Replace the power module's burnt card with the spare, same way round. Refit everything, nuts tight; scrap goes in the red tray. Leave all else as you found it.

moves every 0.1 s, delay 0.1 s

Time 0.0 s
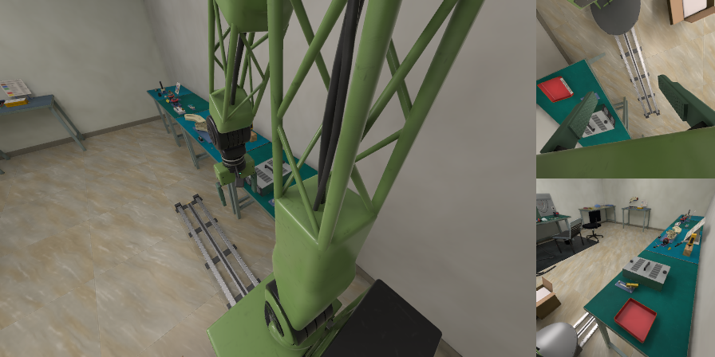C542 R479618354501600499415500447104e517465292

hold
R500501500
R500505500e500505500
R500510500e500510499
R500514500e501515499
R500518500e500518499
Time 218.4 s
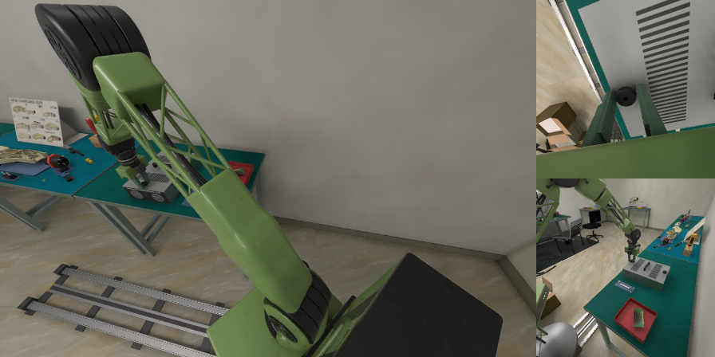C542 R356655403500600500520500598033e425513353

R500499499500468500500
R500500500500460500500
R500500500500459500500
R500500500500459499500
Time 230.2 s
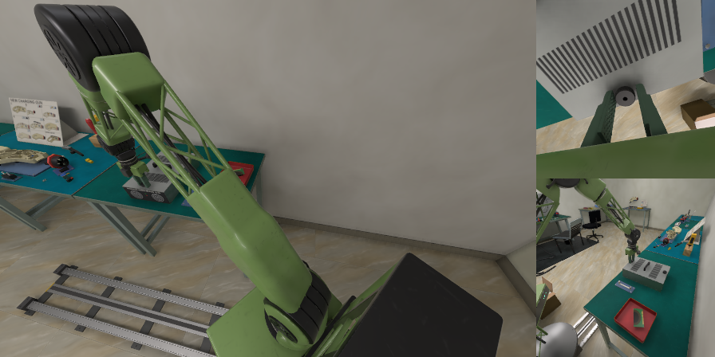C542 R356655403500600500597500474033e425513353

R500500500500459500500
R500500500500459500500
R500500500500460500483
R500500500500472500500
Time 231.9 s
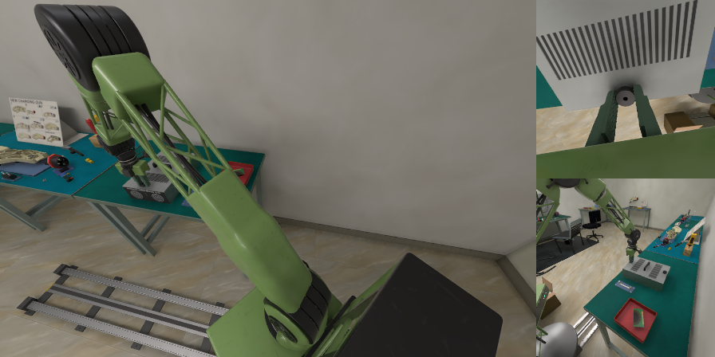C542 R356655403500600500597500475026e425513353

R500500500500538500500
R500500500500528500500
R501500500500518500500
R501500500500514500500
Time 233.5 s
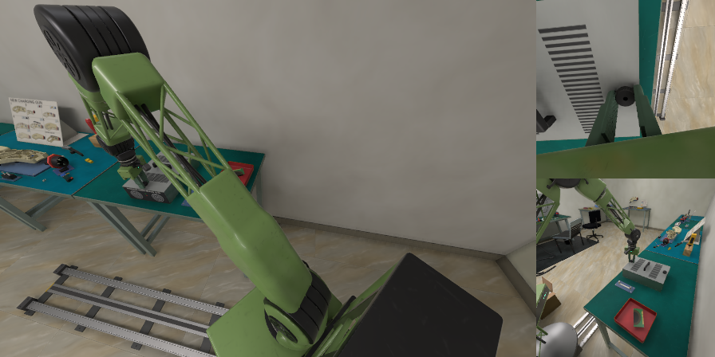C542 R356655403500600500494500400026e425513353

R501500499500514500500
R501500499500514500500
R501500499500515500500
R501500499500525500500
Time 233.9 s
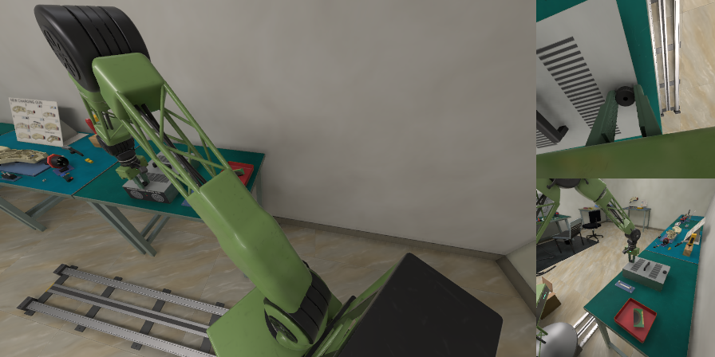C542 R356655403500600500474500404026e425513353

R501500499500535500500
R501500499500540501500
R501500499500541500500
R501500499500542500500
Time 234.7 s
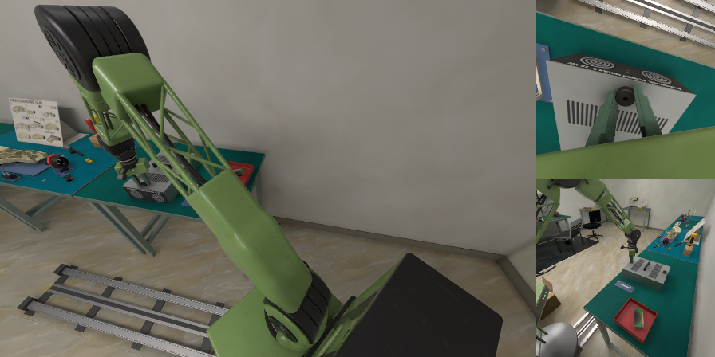C542 R356655403500600500401500483026e425513353

R500500499500542500500
R500500499500541500500
R500500499500541500500
R500500499500541500500
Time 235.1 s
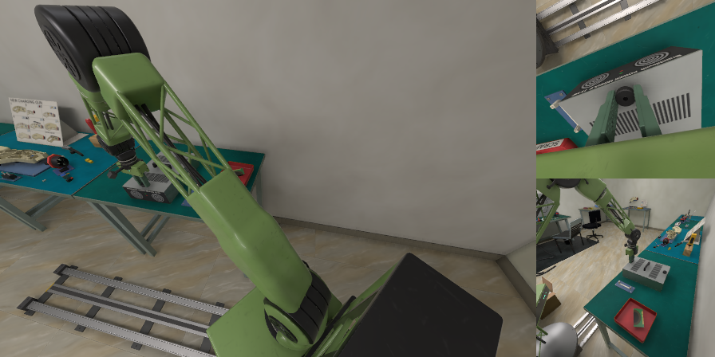C542 R356655403500600500410500543026e425513353

R500500499500542501500
R500500499500542501500
R500500499500537501500
R500500500500492500500
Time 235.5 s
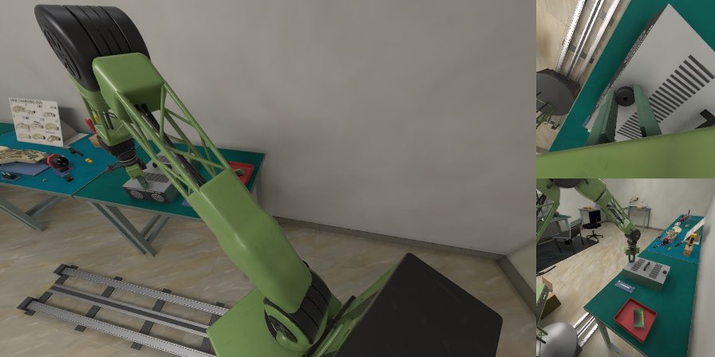C542 R356655403500600500449500586026e425513353

hold
hold
hold
hold
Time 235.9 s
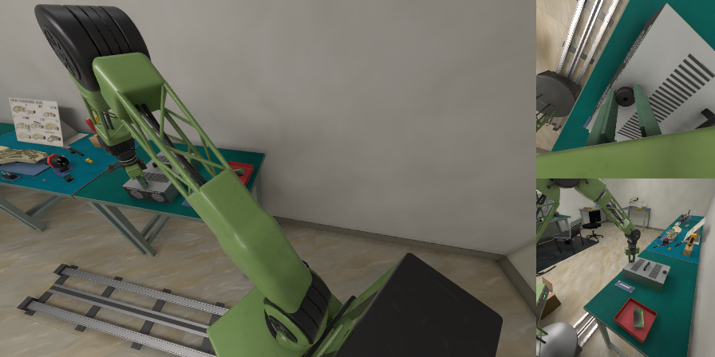C542 R356655403500600500439500579026e425513353

R500500500500498500515
hold
hold
hold
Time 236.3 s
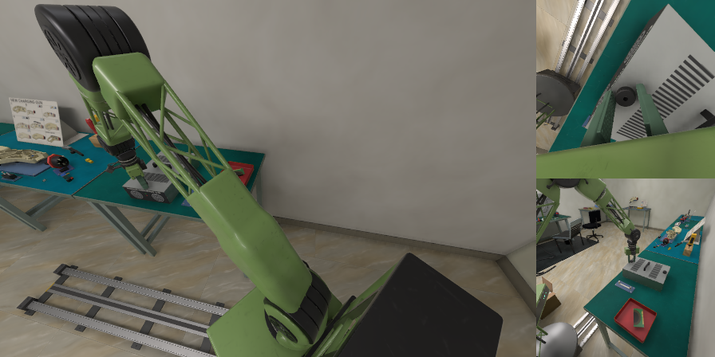C542 R356655403500600500438500578041e425513353

R500499500
R500495500
R500488500
R500477500
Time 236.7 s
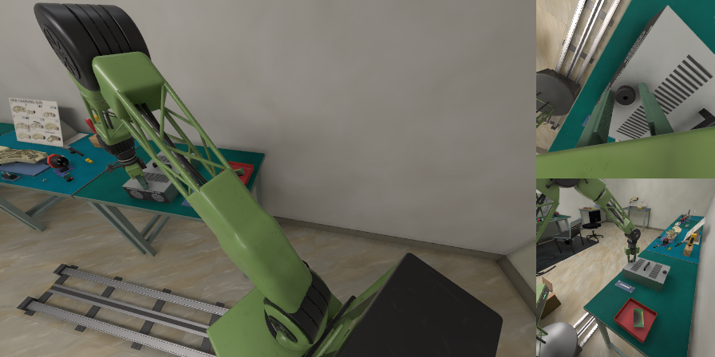C542 R356653403500600500438500578041e426512353

R500468500
R501460500
R500458500
R500460500
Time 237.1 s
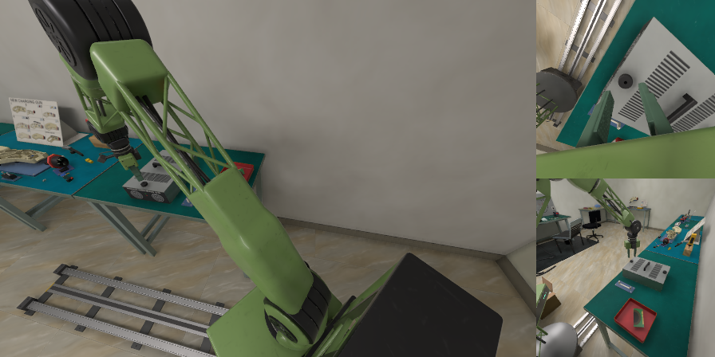C542 R356637403500600500438500578041e432505348

R500468500
R499477500
R499485500
R500492500
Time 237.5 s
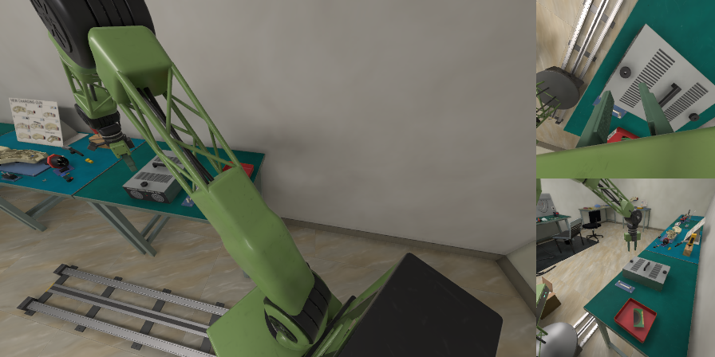C542 R356626403500600500438500578041e436502346

hold
hold
hold
hold
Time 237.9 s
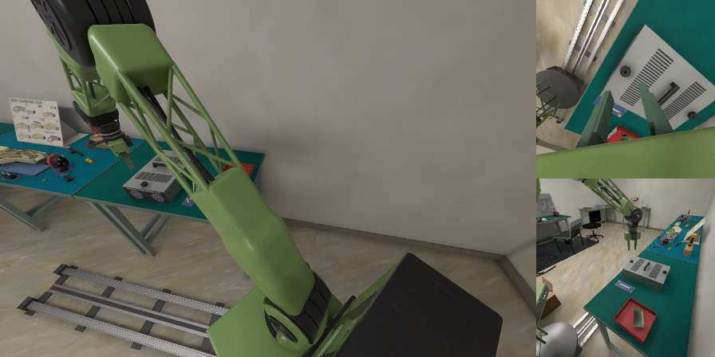C542 R356625403500600500438500578041e436501345

hold
hold
hold
hold
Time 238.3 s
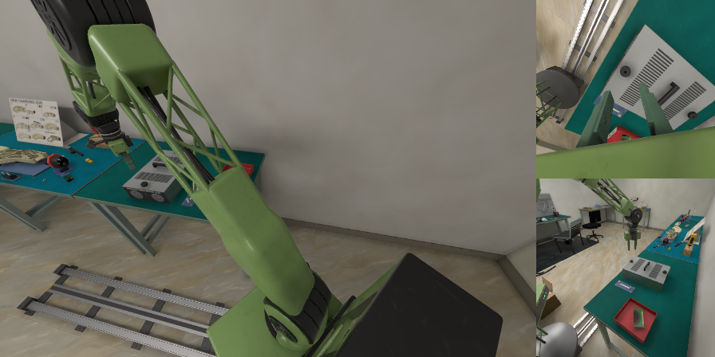C542 R356625403500600500438500578041e436501345

hold
hold
hold
hold
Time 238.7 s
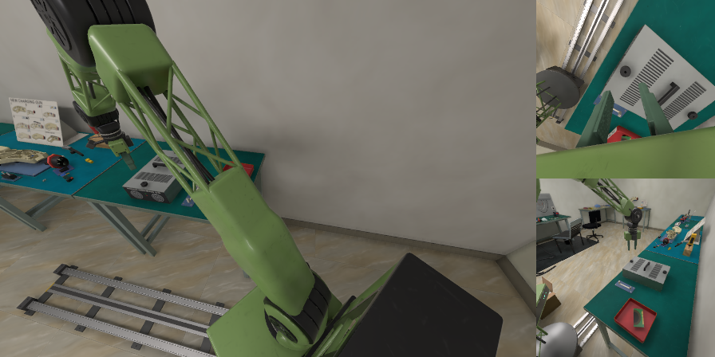C542 R356625403500600500438500578041e436501345

done
